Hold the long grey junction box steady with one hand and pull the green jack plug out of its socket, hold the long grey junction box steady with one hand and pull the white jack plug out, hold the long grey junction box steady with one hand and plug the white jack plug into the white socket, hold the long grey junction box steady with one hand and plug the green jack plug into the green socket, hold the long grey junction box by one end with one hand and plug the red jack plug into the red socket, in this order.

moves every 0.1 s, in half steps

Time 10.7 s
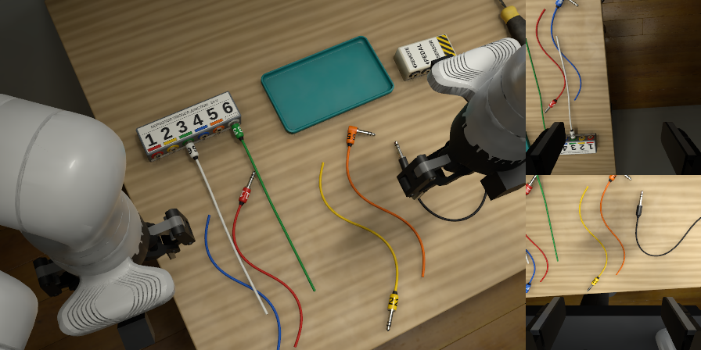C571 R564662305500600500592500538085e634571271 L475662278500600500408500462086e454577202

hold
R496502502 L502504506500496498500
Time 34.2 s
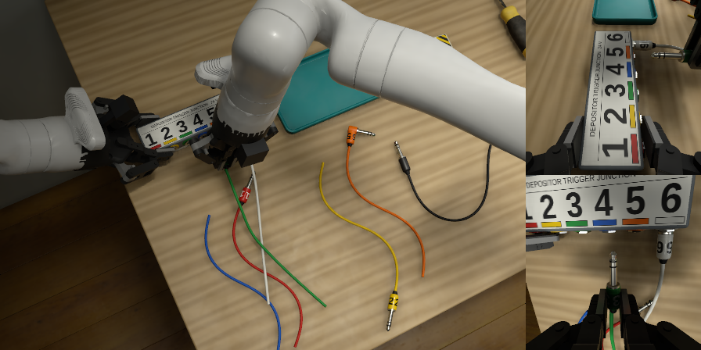C571 R496712326478597490588524540011e585621303 L472718338569564535545500411053e419639237

R457526487495492514500
R482532503496498506500
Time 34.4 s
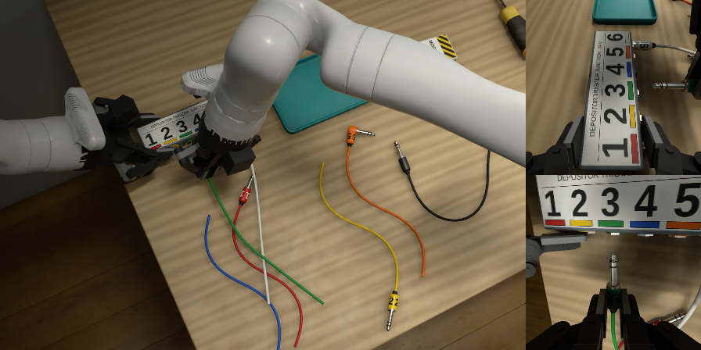C571 R491715324474596487585529543011e583624304 L472718338569564535545500411053e419639237

R497524508
hold
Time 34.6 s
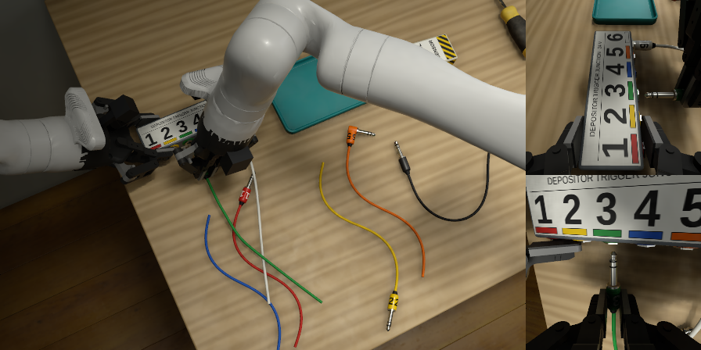C571 R490718325473595486585531542011e583627306 L472718338569564535545500411053e419639237

R498498498
hold
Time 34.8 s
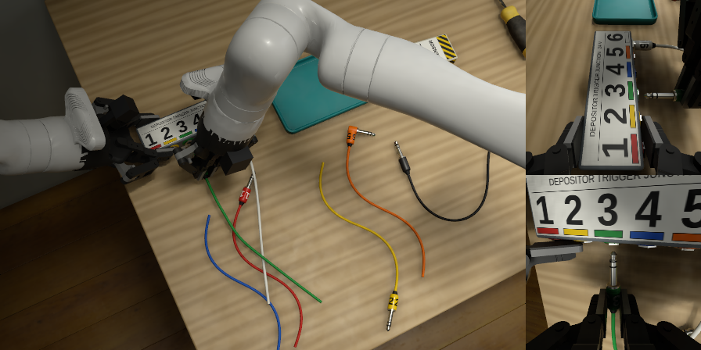C571 R490717325472595486585531542011e583627306 L472718338569564535545500411053e419639237

hold
hold
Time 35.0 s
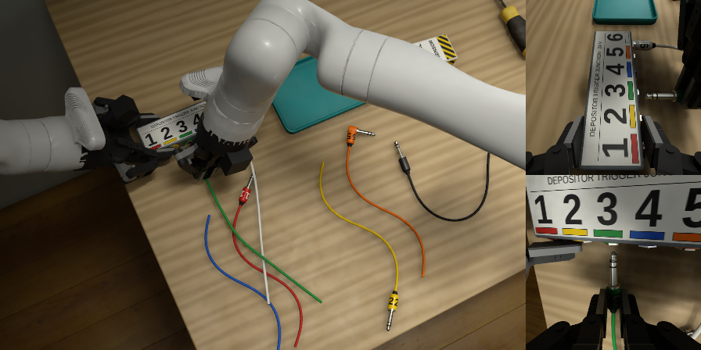C571 R490718325473595486585531542011e583627306 L472718338569564535545500411053e419639237

R498500506500502500500
R495500512
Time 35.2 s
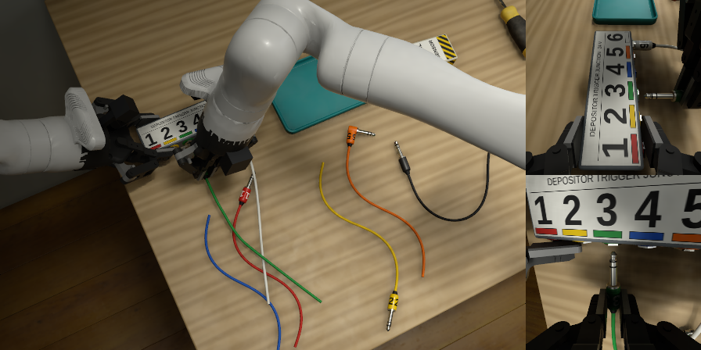C571 R490718325472595486585531542011e583627306 L472718338569564535545500411053e419639237

R491500517
R489502517
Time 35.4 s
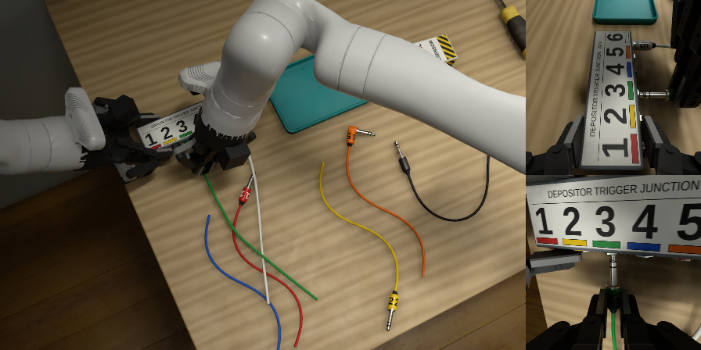C571 R489718327473595486586531542011e582629306 L472718338569564535545500411053e419639237

R490500523 L502500496500502500500
R490500525502500502500
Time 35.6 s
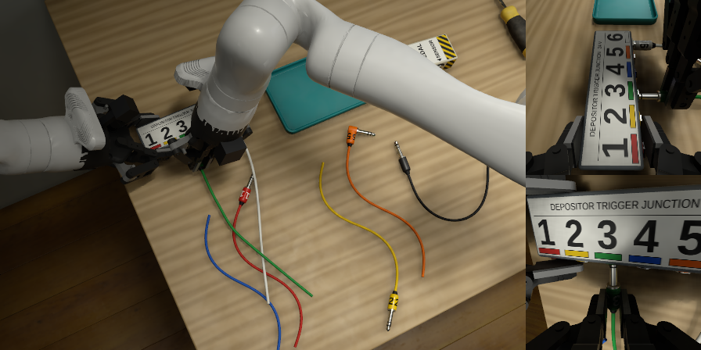C571 R488718328473595486586530542011e580633306 L472718338568564535545500411053e419639237

R488500529504502504500 L505500490500506500500
R488500535 L513502481498508500500
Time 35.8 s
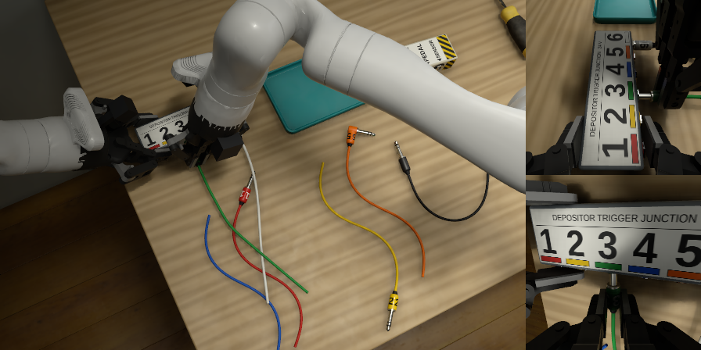C571 R487718330472595486585531542011e579635305 L472718338568564535545501411053e419639236

R488500535506502504500 L516502477498510498500
R491500539 L522502474498514498500
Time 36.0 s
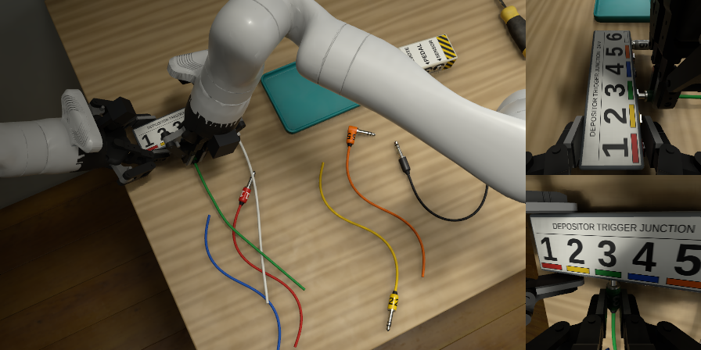C571 R485718331472595487585531543011e577637305 L471718337568564535545502411053e418639235

L523502478
R498500530
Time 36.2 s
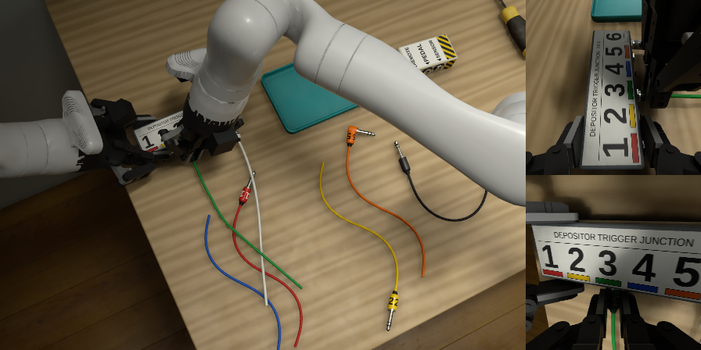C571 R485718332472595486585531543011e576639305 L471718337568565535544503410053e418638235

hold
hold
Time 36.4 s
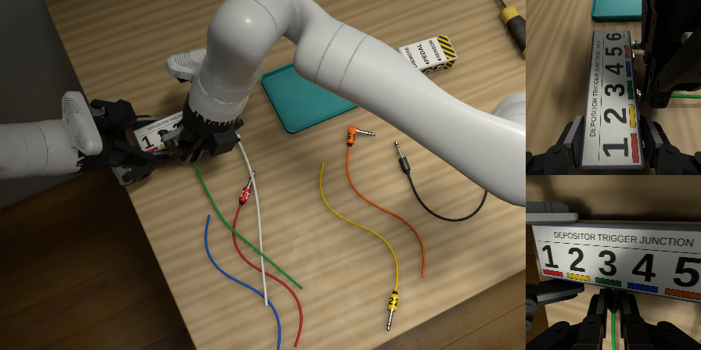C571 R485718332472595486585531543011e576638305 L471718337568565535544503410053e418638235

R505498520502504500500 L518502495494504496500
R509498509500504498511 L512502505494500496513
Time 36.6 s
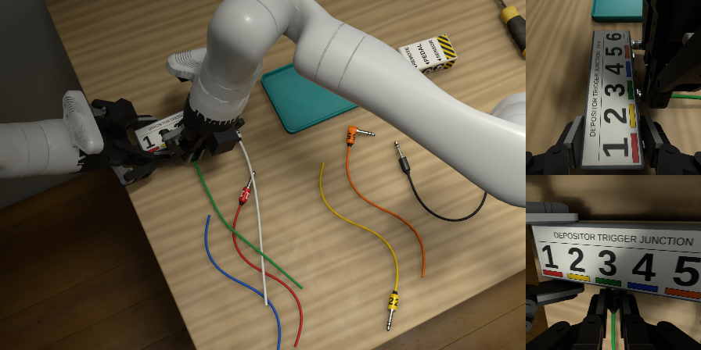C571 R486718332473595486585530543011e576639305 L472718337568565535545501411053e419638235

R507498508500504500500 L508502505
R500498502 L500502502498500498500
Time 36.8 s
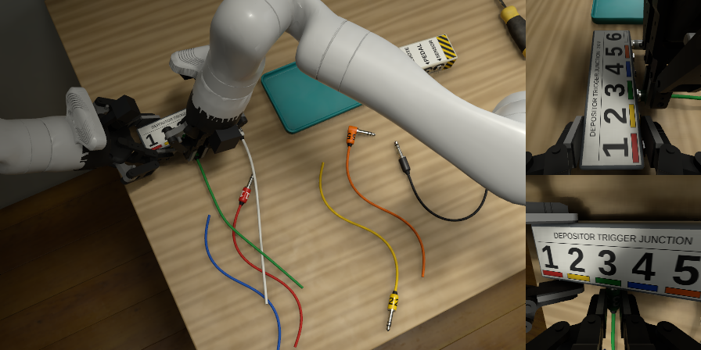C571 R486718333473595486586531542015e576639305 L472718338568565534544500410057e419639237

hold
hold
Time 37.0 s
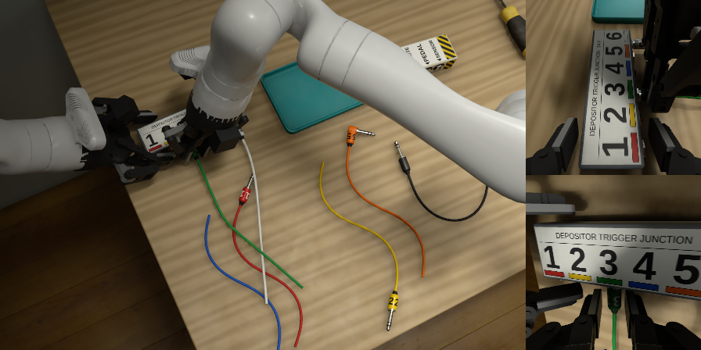C571 R486718333472595486586531542022e577638305 L472718338568564534545500411066e419639237

hold
R502496500
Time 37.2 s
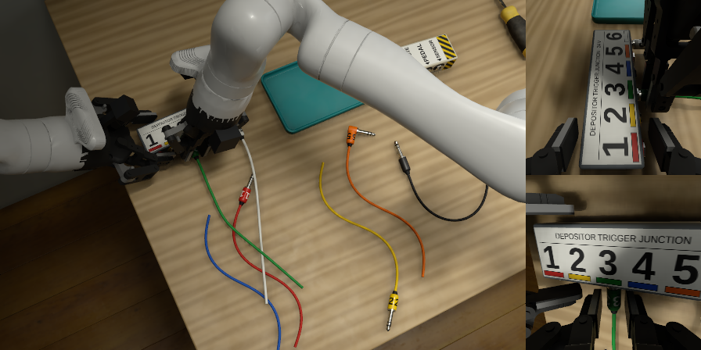C571 R486718333472595487586531541022e577638305 L472718338569564534545500411066e419639237

R510472501500502498500 L498500500
R520450501500508498500 L494498498
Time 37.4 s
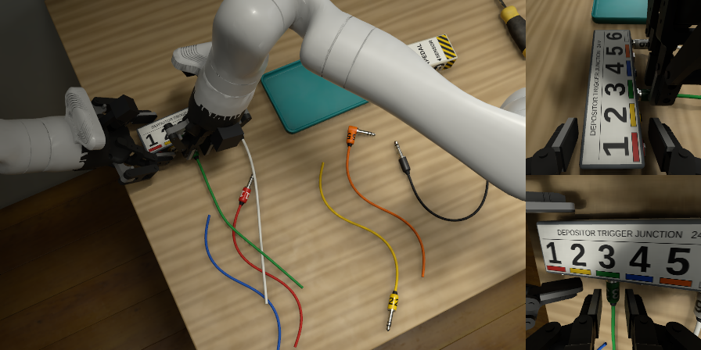C571 R488714333473595487586530540022e577636305 L472718338569564534545500410066e419639237

R525456490502518494500 L492496497
R530484474501528486500 L490496497
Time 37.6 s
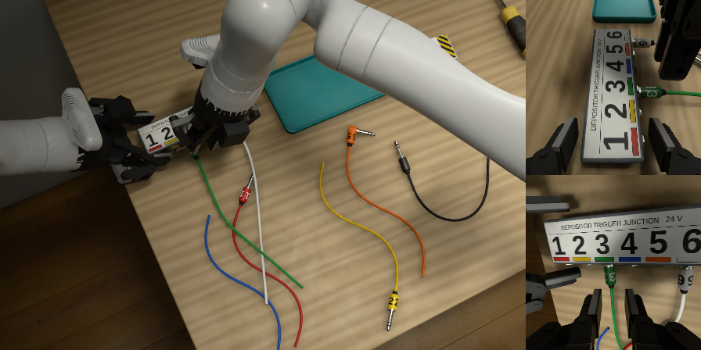C571 R491710331475596490590527533022e581629305 L471718337569564534545500411066e419639236

R530504464501532484500 L490496495
R528500470501534484503 L490498495
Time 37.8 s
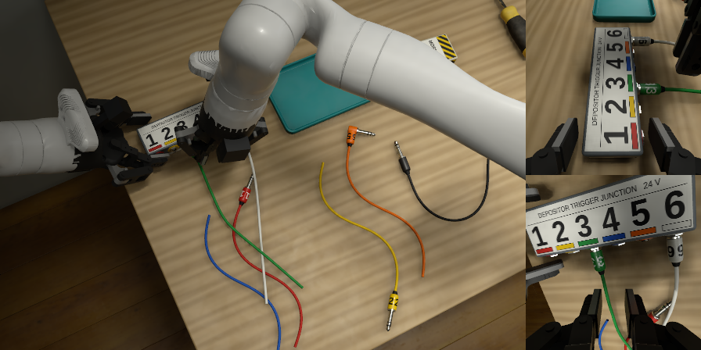C571 R494710328479598493595522521022e581623302 L470717337569564534545500411066e419639236

R528498470501534484500 L488496495
R528502464501532484500 L488496495
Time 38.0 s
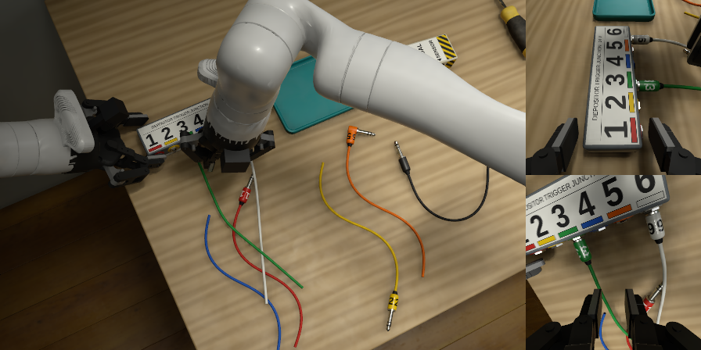C571 R497710324485599496598516508022e581619299 L469717336569564534545500411066e418639235

R528500466501532484500 L488496495
R528498470501532484500 L490498497
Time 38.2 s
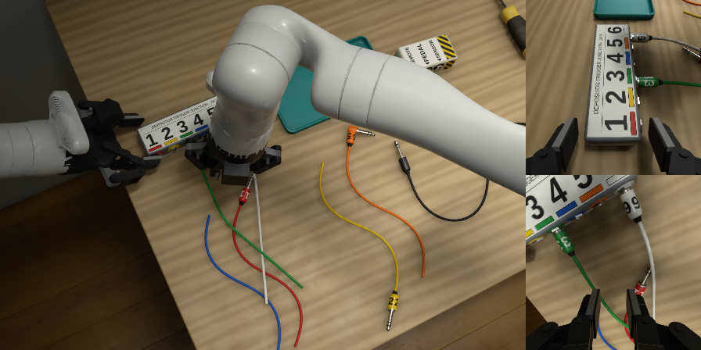C571 R500710321490599498599510495025e580616295 L467717336569564534545500411066e418639235

R528502468501532484500 L492498497500502500500
R524502468501530486500 L494498496
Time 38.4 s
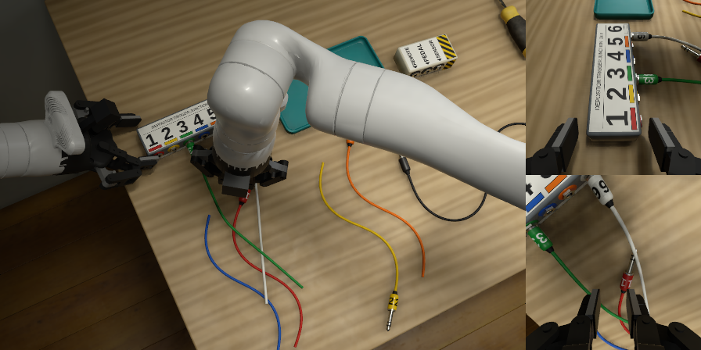C571 R503710317495600499598504483025e579614292 L466716335569564534544500410066e417639234

R518500477501522490500 L496500496
R515500487501516492500 L496500498
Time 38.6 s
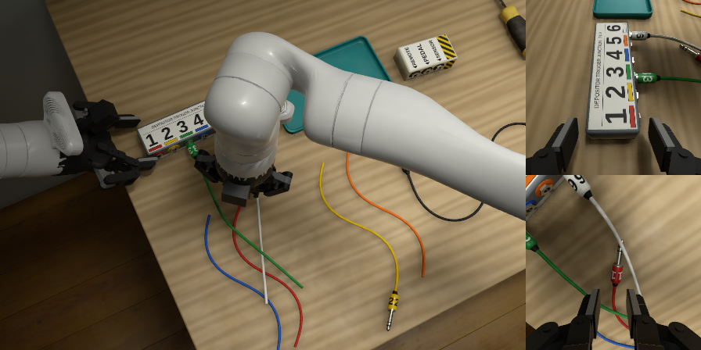C571 R505710315499600500597501475025e579613289 L466716335569564533544500410066e417639234

R508502493 L496500500
R500500496
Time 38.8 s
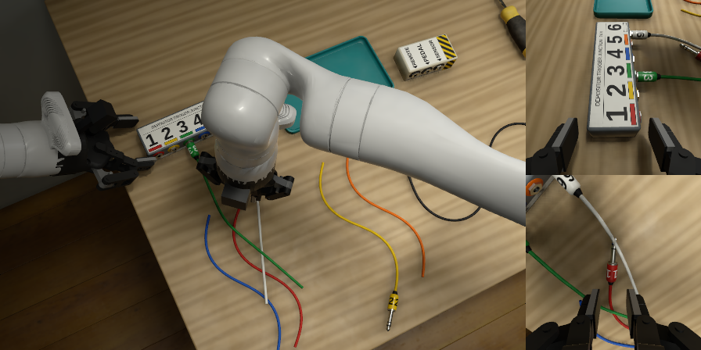C571 R506710314500600500596500473025e578613288 L465716335569564534544500410066e417639234

L500500500
hold
R500504500500502500500
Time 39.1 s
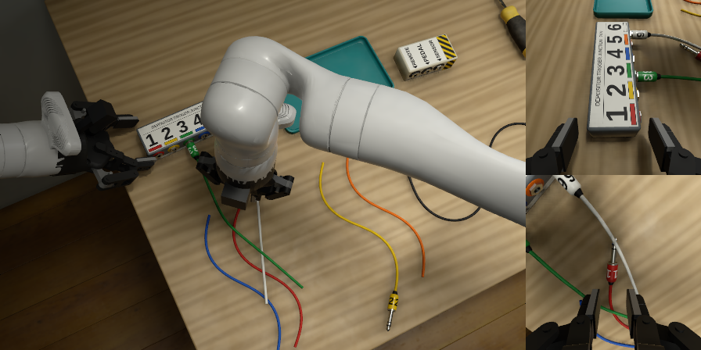C571 R506710314500600500596500473025e578613288 L466716335569564533544500410066e417639234

R498512500500508500500
R498524502500512500497 L500500500500498500500
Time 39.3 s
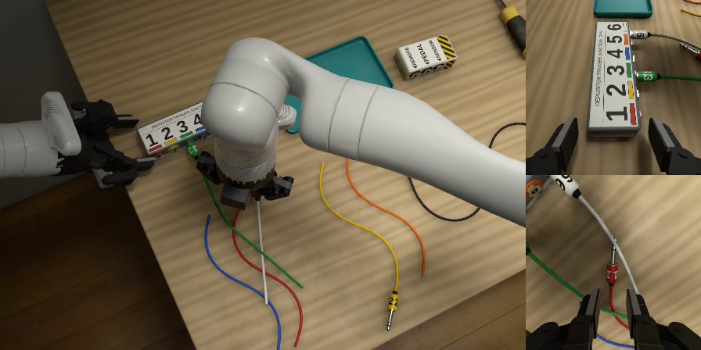C571 R506711314500600500596500471025e578613288 L466716335569564533544500410066e417639234

R496534500500512500500
R498538500500508500500 L500500500
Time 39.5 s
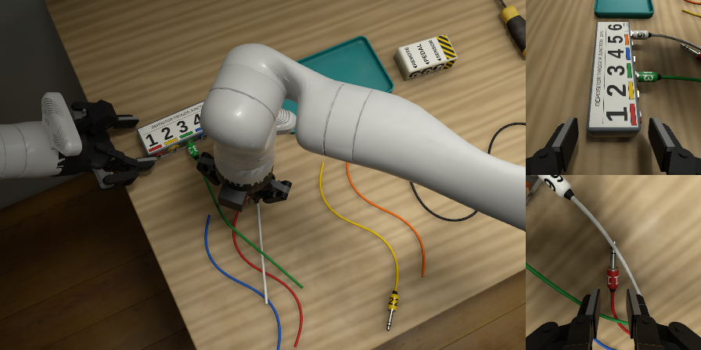C571 R505715315500600500594500466025e577615289 L466716335569564534545500411066e417639234

R498538500500504500500
R500532502
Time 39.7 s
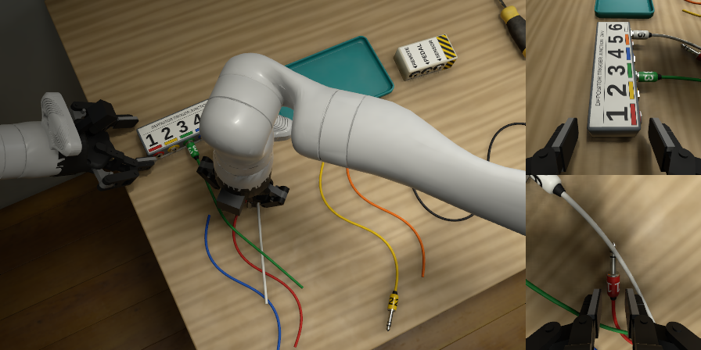C571 R505719315500600500593500464022e576616289 L466716335569564534545500411066e417639234

R500520500
hold
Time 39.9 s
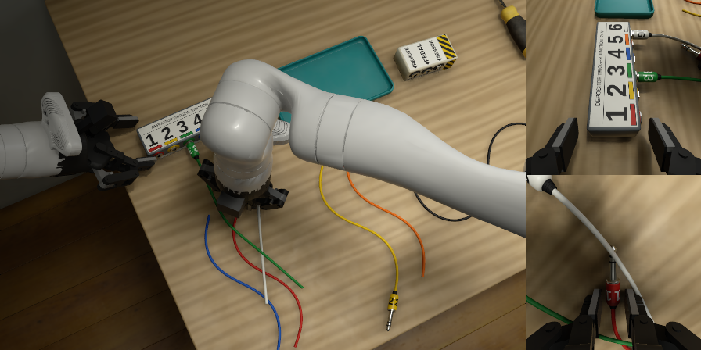C571 R505722314500600500593500464022e575617289 L466716335569564534545500411066e417639234

hold
R502500500500500500478 L500500500500500500460
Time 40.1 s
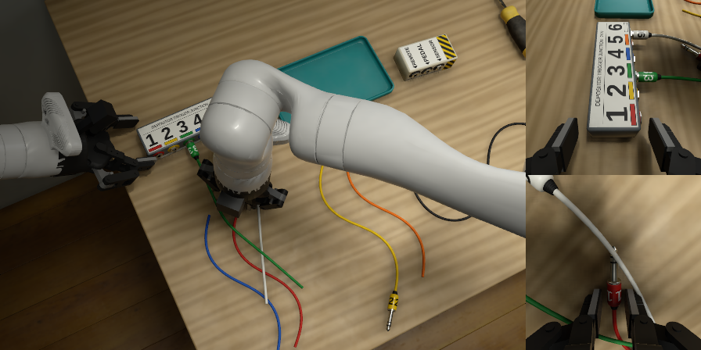C571 R505722315500600500593500464022e575617289 L466716335569564534545500411066e417639234

L500500500500500500460
L500500500500500500460
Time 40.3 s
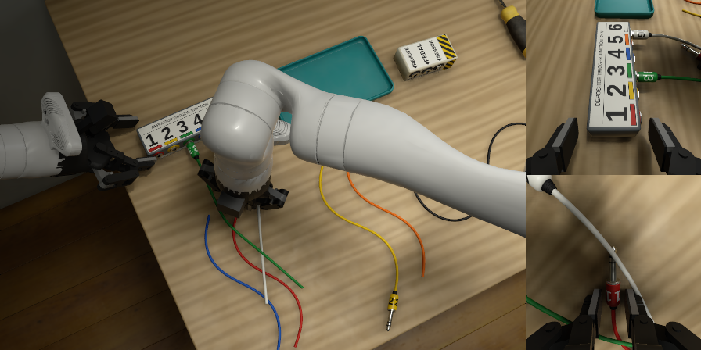C571 R505722314500600500593500464020e575617289 L466716335569564534545500411066e417639234

hold
hold
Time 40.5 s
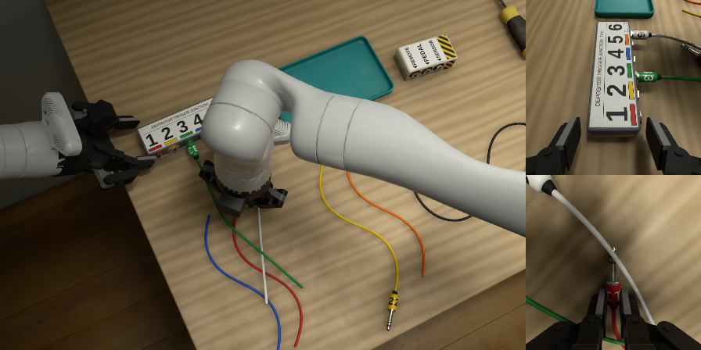C571 R505722315500600500593500464011e575617289 L466716335569564534545500411056e417639234

L500500500500500500460
L500500500500498500490
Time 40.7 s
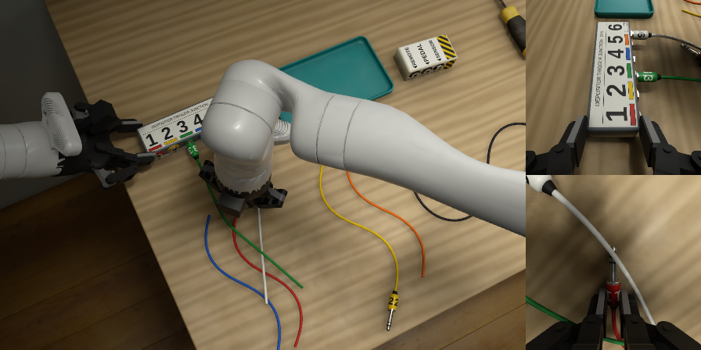C571 R505722315500600500593500464011e575617289 L466716335569564534545500411050e417639234

L500500500500498500490
L500500500500500500490
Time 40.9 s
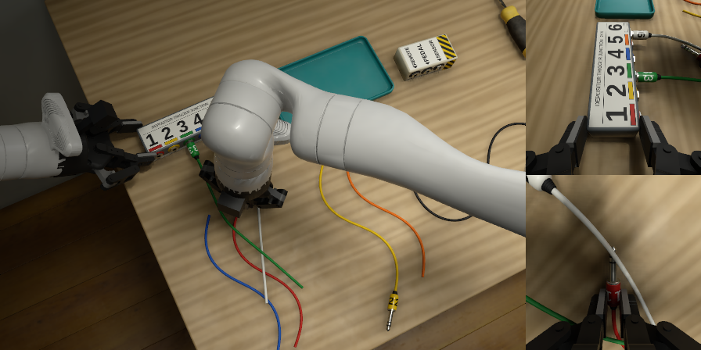C571 R505722314500600500593500464011e575617289 L466716335569564534545500411050e417639233

hold
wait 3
R493480486
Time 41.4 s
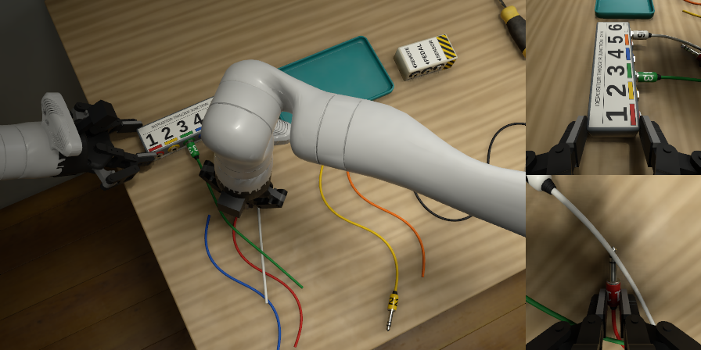C571 R505722314500600500593500464011e575617289 L466716335569564534545500411050e417639233

R486462475500498502500
R479450481500488506500
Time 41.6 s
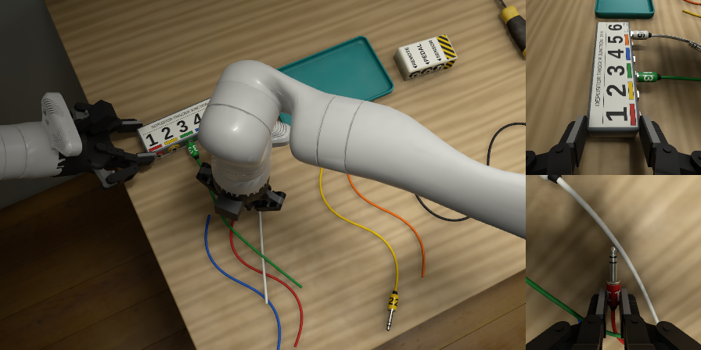C571 R504717312499600500594501465011e576615288 L466716335569564534545500411050e417639233

R478460498499480510500
R474476508499474514500
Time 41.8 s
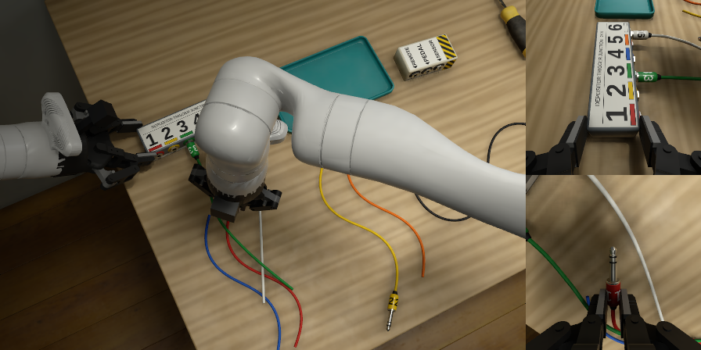C571 R501713311496600500596504472011e577613288 L466716335569564534545500411050e417639234

R471490510499470518500
R468502508499468518500
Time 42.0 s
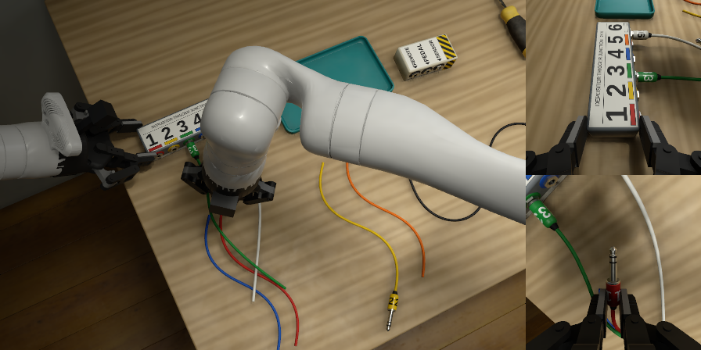C571 R498712312490599499598510484011e579613290 L466716335569564534545500411050e417639233

R471502510499470518500
R468500508497470518500
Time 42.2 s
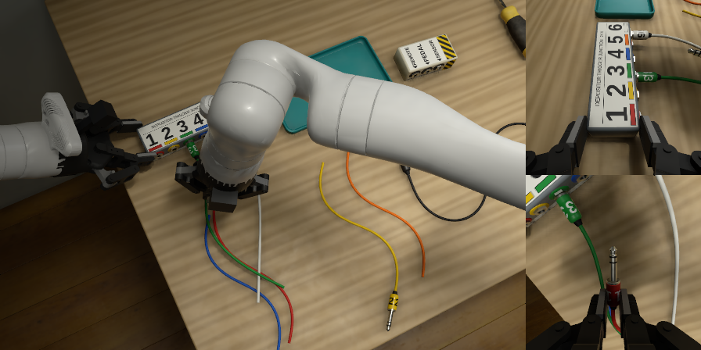C571 R495712313483599497599516495011e580614292 L466716335569564534545500411050e417639233

R468500508499468518500
R471500510499468518500
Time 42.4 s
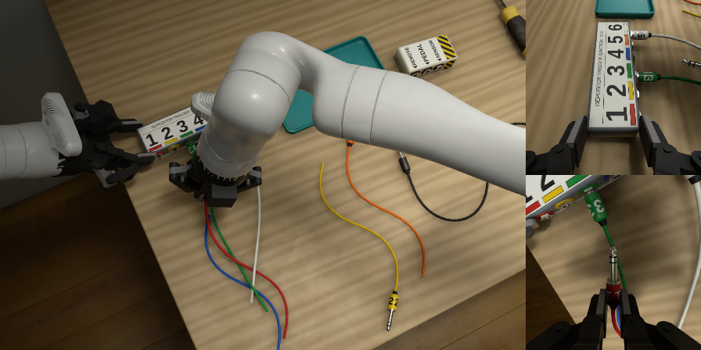C571 R491712314478597494597523508011e582615296 L466716335569564534545500411050e417639233

R470500506499470518500
R471502510499470518500
